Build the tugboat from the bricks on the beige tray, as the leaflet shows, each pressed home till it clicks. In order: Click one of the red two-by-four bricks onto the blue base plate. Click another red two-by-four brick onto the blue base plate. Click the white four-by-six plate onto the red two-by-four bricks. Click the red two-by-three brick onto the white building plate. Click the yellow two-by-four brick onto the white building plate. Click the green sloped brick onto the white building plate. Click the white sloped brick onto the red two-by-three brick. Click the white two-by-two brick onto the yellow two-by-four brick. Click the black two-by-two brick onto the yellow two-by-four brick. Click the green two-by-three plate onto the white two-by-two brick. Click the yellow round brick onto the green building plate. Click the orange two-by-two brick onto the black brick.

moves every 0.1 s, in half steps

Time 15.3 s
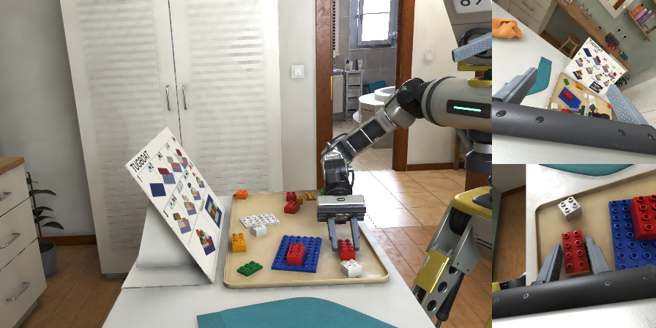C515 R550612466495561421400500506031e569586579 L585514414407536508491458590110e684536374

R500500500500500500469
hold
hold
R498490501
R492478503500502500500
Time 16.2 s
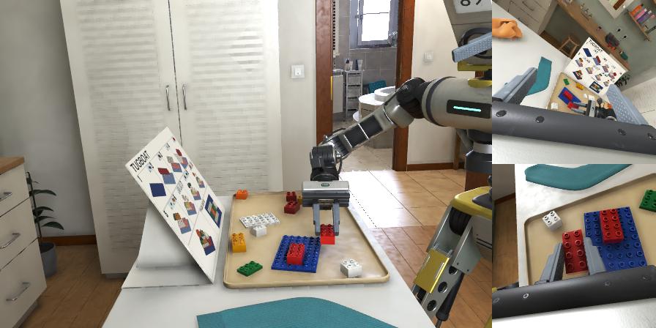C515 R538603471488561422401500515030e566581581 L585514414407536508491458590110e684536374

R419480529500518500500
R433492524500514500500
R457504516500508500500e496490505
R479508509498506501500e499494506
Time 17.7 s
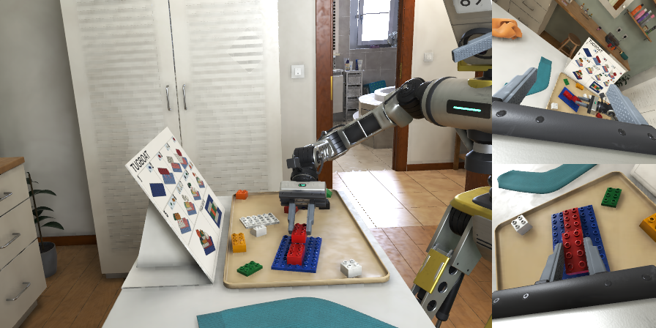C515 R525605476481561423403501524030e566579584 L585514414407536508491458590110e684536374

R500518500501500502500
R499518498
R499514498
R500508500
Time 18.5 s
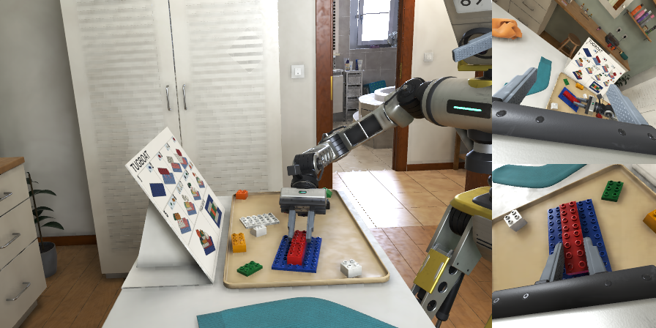C515 R525610476481561423403500524030e567580583 L585514414407536508491458590110e684536374

R500528500504500499500
R501536502506500498500
R501540502
R501540502
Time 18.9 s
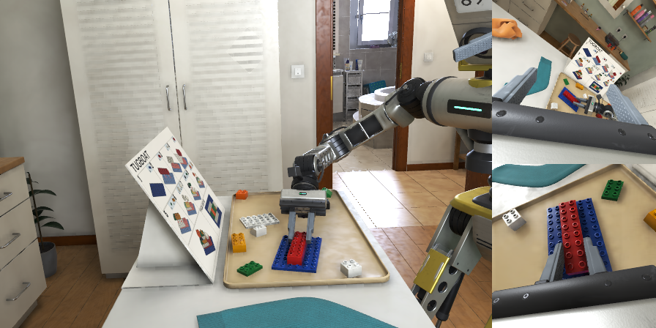C515 R525610476480561423403499524030e567581583 L586514414407536508491458590110e683536374

R501540502508500497500
R501538502
R501528502
R501516502506500495500
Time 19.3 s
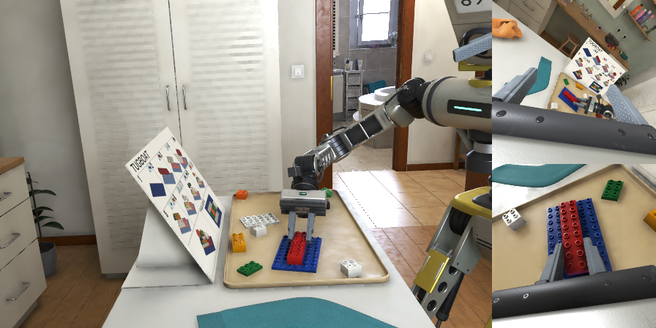C515 R525610476480561423403499524030e567581583 L585514414407536508491458590110e683536374

R500510500505500496500
R500504500503500498500
R500502500
hold
hold
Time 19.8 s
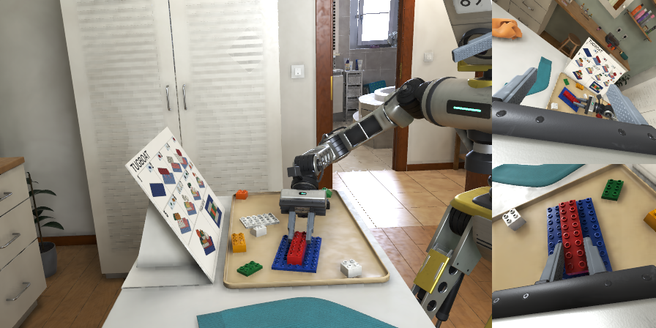C515 R525610476481561423403499524030e567581583 L585514414407536508491458590110e684536374

hold
R500502500502500499517
hold
hold
R500500500
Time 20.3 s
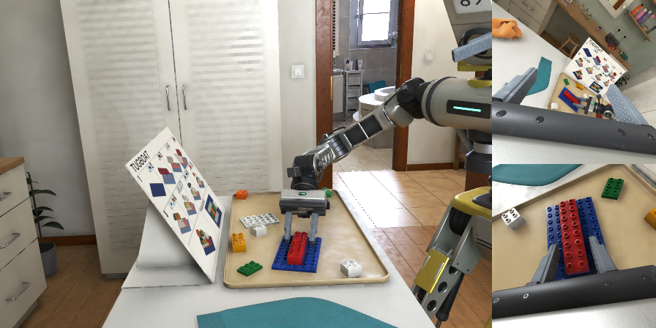C515 R525611476481562424403500524047e567581583 L585514414407536508491458590110e684536374

hold
hold
R498490501500502500533
R496478505500504500500
R489470516502512499500
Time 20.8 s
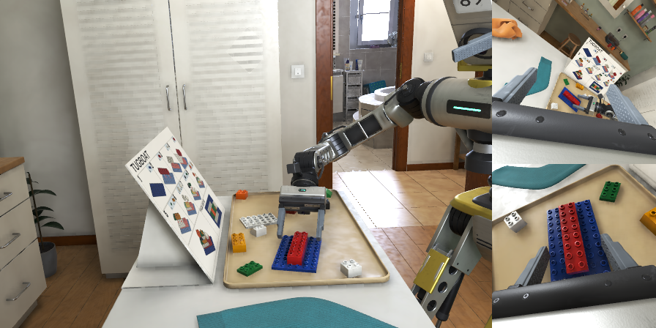C515 R525608477479562424404500527080e567580584 L585514414407536508491458590110e684536374

R481470527502520499500
R475476539502528499500
R471484548504534499500
R469488552504536499500
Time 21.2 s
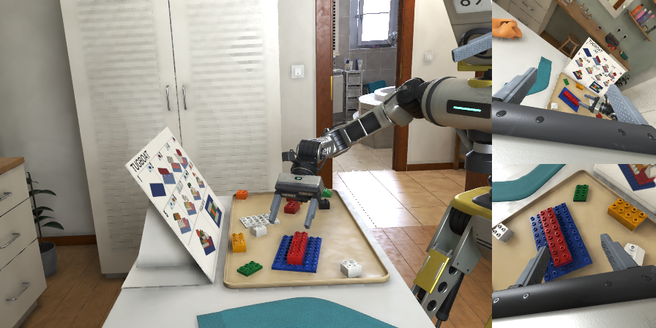C515 R519603486463564432412500548080e568577588 L585514414407536508491458590110e684536374

R467488553503536498500
R467488553503538498500
R467488553503538498500
R470490553503536498500
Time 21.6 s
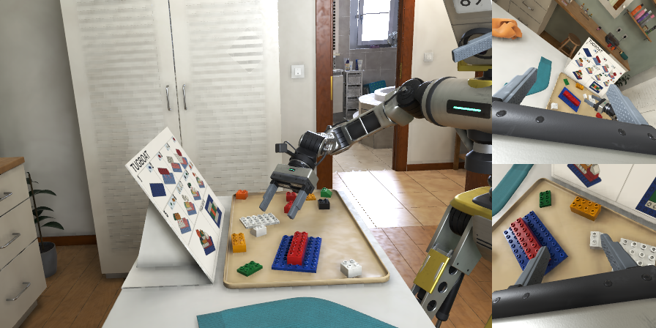C515 R512600498447566447429500570080e571576592 L585514414407536508491457590110e684536374

R469490554503538498500
R469488554503538498500
R470490553503536498500
R471496555503536498500
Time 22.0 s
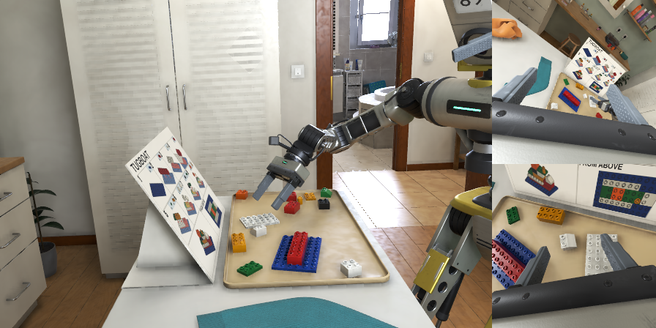C515 R505598511436568465452500587080e572576593 L585514414407536508491457590110e684536374

R473504554500536497500
R477516543500530497500
R483526531502520499500
R492526516502512499500
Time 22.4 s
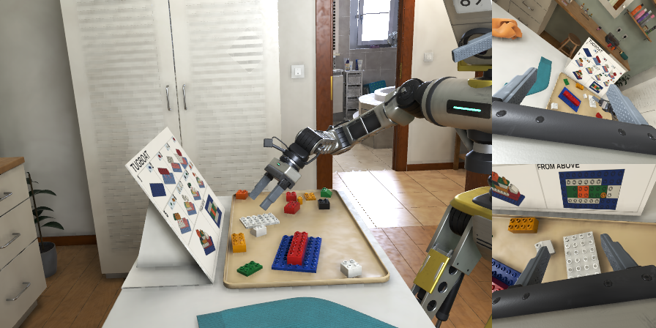C515 R501602519431569478470500595080e573577594 L585514414407536508491457590110e684536374

R498520507
R500512500
R500508500
hold
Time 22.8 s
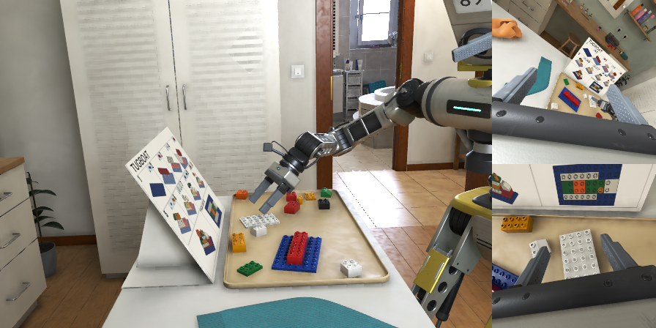C515 R501604520431570479471500596080e573578593 L585514414407536508491458590110e684536374

R500502500
hold
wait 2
R500518500500500500506
R500534500
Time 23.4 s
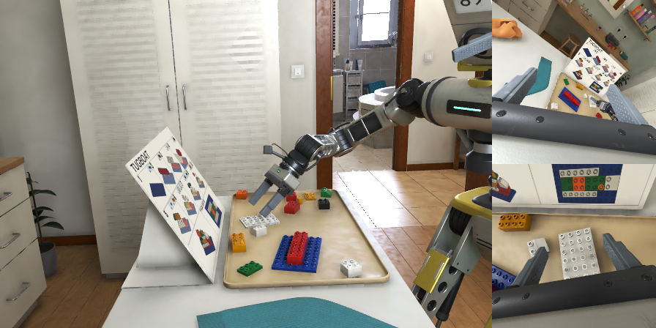C515 R501607520432570479471500596086e574578593 L585514414407536508491458590110e684536374

R501540502e508506501
R500534500e507504502
R500522500
R500512500
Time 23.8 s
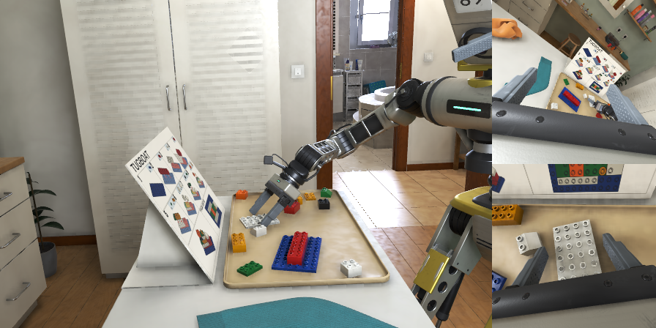C515 R501613520431570479471500596086e575580593 L585514414407536508491457590110e683536374

hold
hold
hold
R500500500500500500460
R500500500500500500460
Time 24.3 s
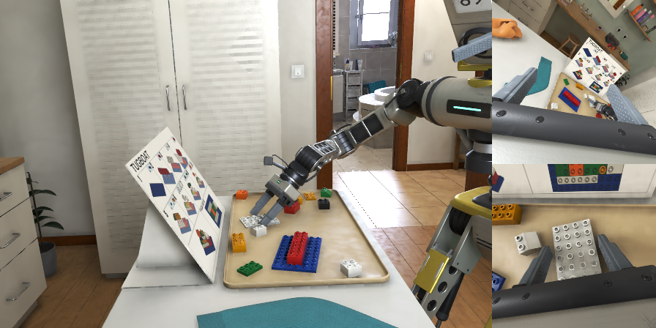C515 R501613520431570479471500596063e575580593 L585514414407536508491458590110e683536374

R500500500500500500460
R500500500500500500490
R500500500500500500490
R500500500500500500490
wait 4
R500488497
R504478492500496500500
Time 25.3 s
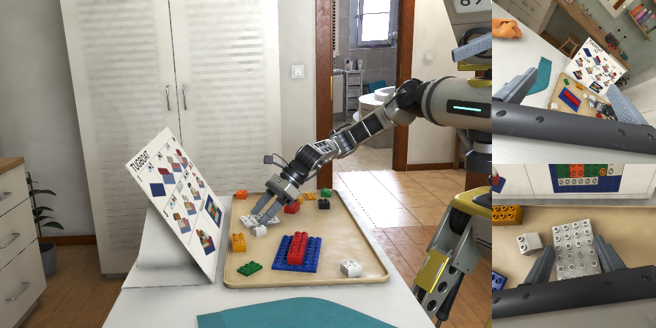C515 R501612519431570479470500596063e575580593 L585514414407536508491458590110e683536374

R508470481500488500500
R513468467500480500500
R519474450500472500500
R525480438500466500500
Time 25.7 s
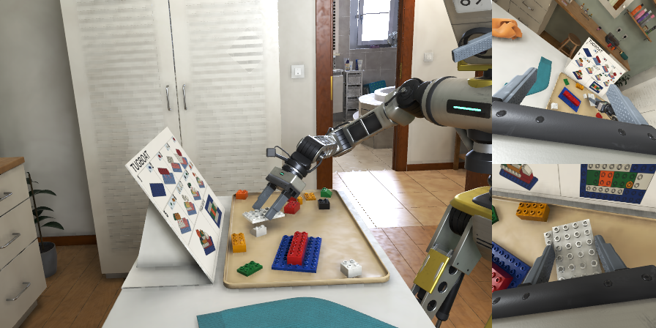C515 R505606511436570467454500589063e573578592 L585514414407536508491458590110e683536374

R527484434500462500500
R528484435499462498500
R527484436497462500500
R528484435498462501500
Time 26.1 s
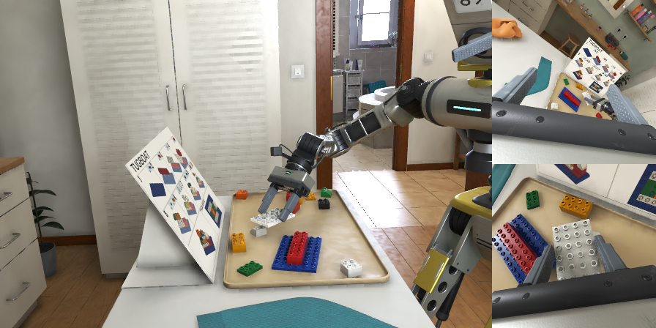C515 R510602496448569450431500572063e569578589 L585514414407536508491458590110e683536374

R530484437500462500500
R530486437500464500500
R528484438500464500500
R531486438500462500500
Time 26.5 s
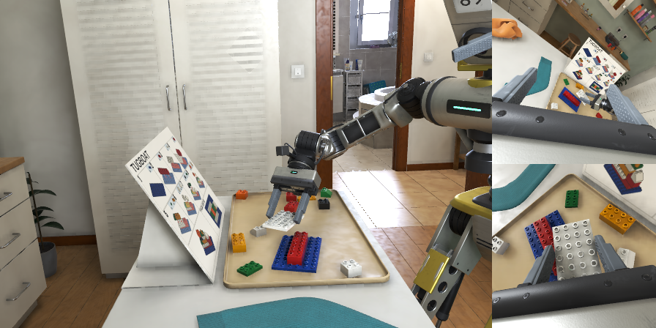C515 R517599482464569438413500550063e564578582 L585514414407536507491458590110e683536374

R531490438500462500500
R529498442499464498500
R522512453499472498500
R516522465500480500500
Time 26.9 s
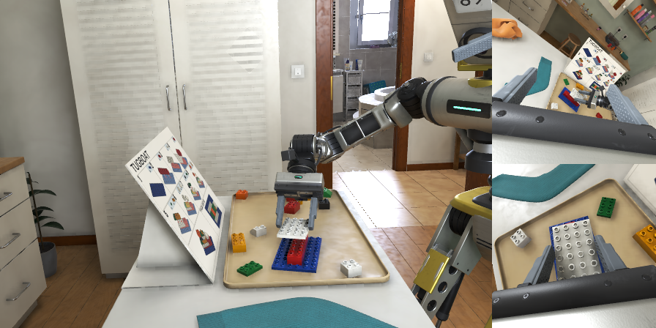C515 R522600470481570431404501527063e560578574 L585514414407536507491458590110e683536374

R511522481500488500500
R505520494
R502516499
R498510501
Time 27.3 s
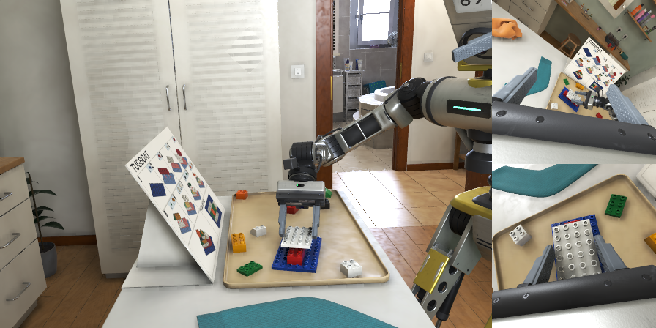C515 R523604469483570430403501524063e560580572 L585514414407536508491458590110e683536374

R498506501
hold
R500500500
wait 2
R500500493
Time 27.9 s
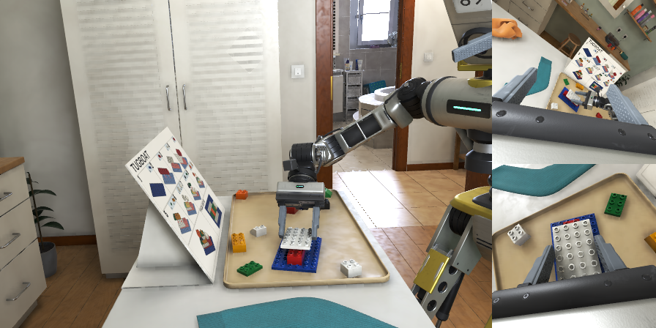C515 R523604469483570430403501524063e561580572 L585514414407536508491458590110e683536374

R496500485
R495502484501500502500
R498502484
R498504491
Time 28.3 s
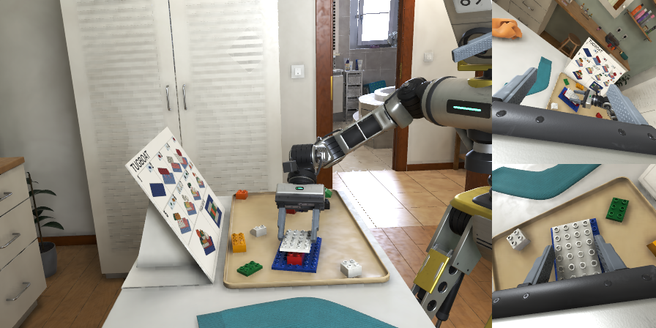C515 R522605465483570431403500524063e560580569 L585514414407536508491457590110e683536374

R498504497
R500506500
R502506499
R500506500
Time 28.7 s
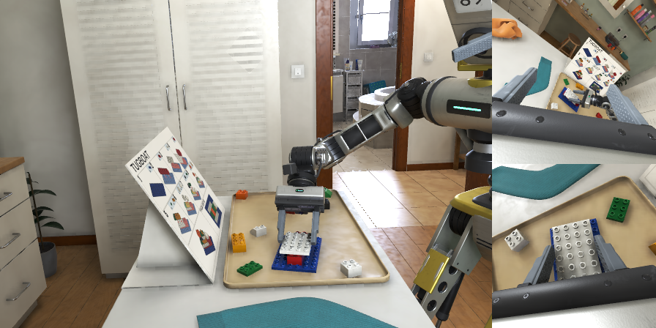C515 R522606465483570431403500524063e560581568 L585514414407536508491458590110e683536374

R500508500
R501514502
R501524502503500500500
R501534502506500498500
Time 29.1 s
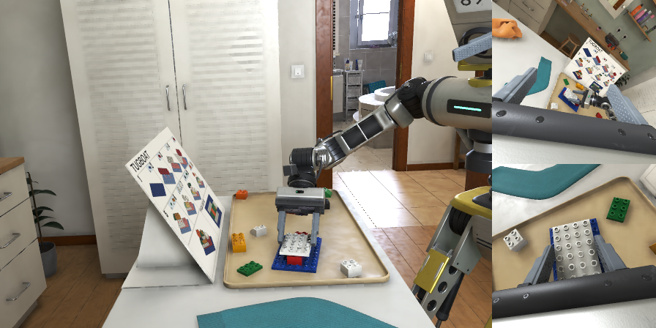C515 R522606465482569430403499524063e560581569 L585514414407536508491458590110e683536374

R501544502
R501552502509500495500
R501548502
R502546503
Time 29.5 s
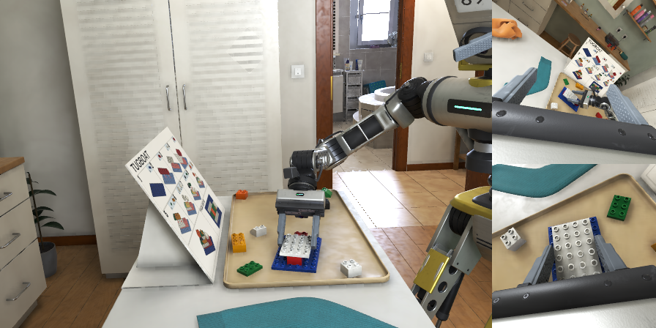C515 R522608465482569430403499524063e561582568 L586514414407535507491458590110e683536374

R501544502
hold
hold
R501532502506500495500
R501522502505500496500
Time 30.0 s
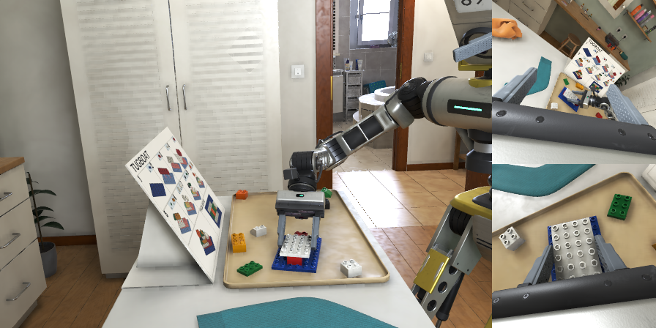C515 R522609465482569430403499524063e561582568 L586514414407536508491458590110e683536374

R501512502503500498500
R501504502
R501502502
R501502502500500497500
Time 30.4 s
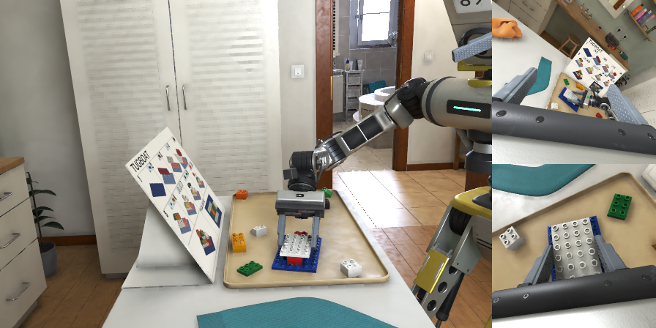C515 R522609465482569430403499524063e560582568 L585514414407536508491458590110e683536374

hold
hold
R500502500502500499516
hold
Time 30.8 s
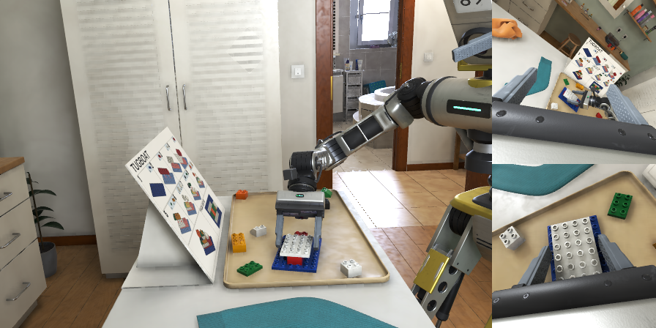C515 R522609465483570430403499524079e561582569 L585514414407536508491458590110e683536374

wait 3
R500500500
hold
hold
R501482502500500500492
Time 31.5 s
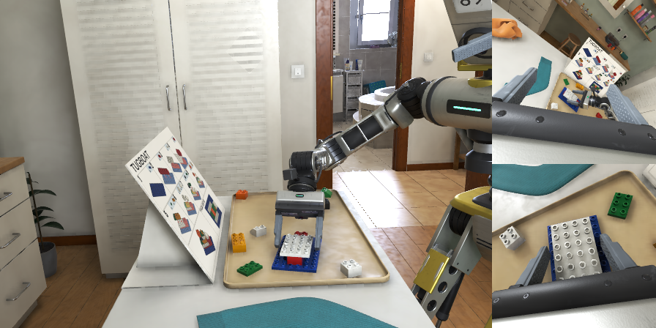C515 R522609465483570430403500524075e561582568 L585514414407536508491458590110e683536374

R499464506
R499446518500502500500
R501442537498502501500
R502452559497504500500
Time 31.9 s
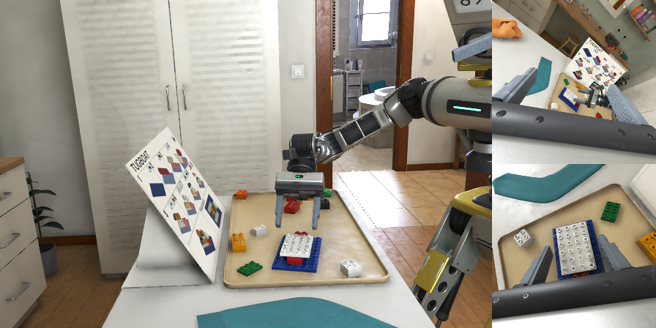C515 R523597471481569430403499525071e559578572 L585514414407536508491457590110e683536374

R503470576497508500500
R503490589496508501500
R502504594496508501500
R502510597496508501500
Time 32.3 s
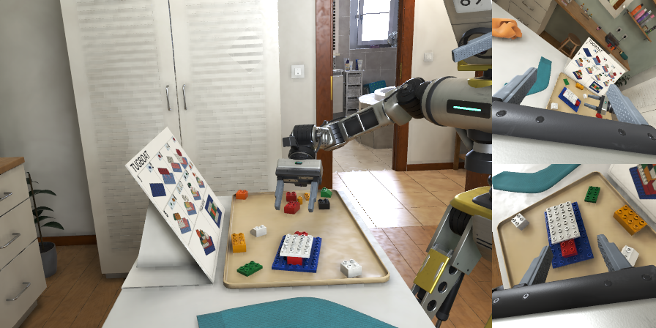C515 R523595491476567429405500532071e567572591 L585514414407536508491457590110e683536374

R504510598496508501500e555442591
R503510599496508501500e556426586
R503512599496510501500e557414575
R504512598496508501500e556400563
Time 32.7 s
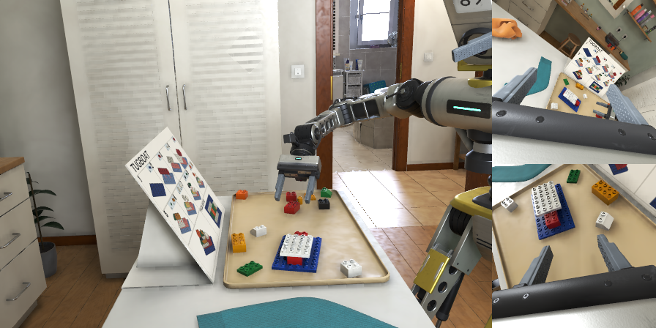C515 R525598513471564429408500538071e580557609 L585514414407536508491457590110e683536374

R505512595496508501500
R501516587496508501500
R500520576498506501500
R498520557500506503500
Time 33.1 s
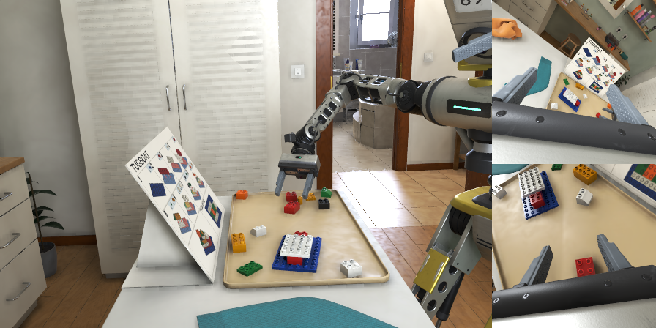C515 R525601531467562429410500543071e588535616 L585514414407536508491457590110e683536374

R499518538498504501500
R500514520
R501510504
hold
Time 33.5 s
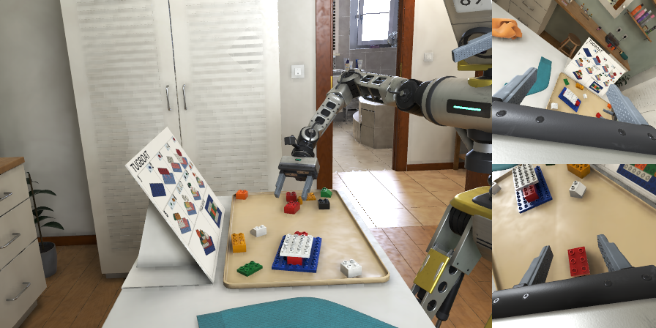C515 R526604534466562429410500544071e589533616 L585514414407536508491458590110e683536374

R500502500
hold
hold
R502514499500500500483
R502528499
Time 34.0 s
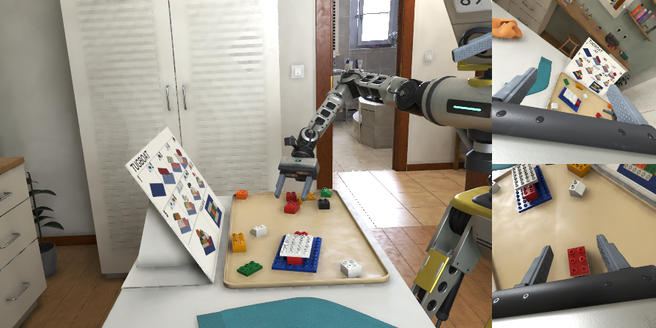C515 R526605534466562429410500544055e589534616 L585514414407536508491458590110e683536374

R500534500
R500530500
R501520502
R500510500
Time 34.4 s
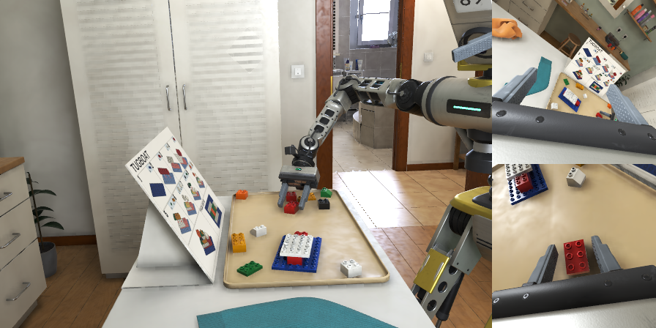C515 R526611534466562429410500544054e588538616 L585514414407536508491458590110e683536374

R500502500
hold
hold
R500500500
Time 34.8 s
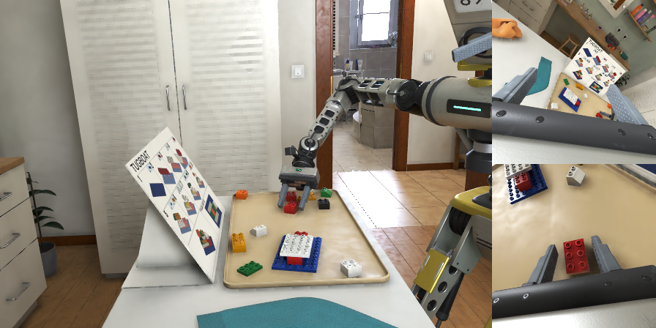C515 R526612534466562429410500544054e588538616 L585514414407536508491458590110e683536374

R500500500500500500460
R500500500500500500460
R500500500500500500463
hold
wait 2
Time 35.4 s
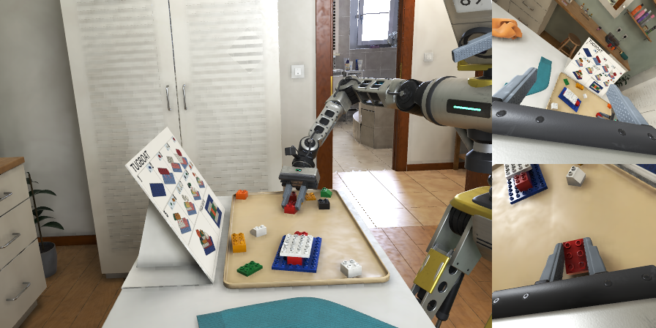C515 R526612534466562429410500544030e588538616 L585514414407536508491458590110e683536374

R499490498
R501480494
R502472476500498500500
R501472456500494500500
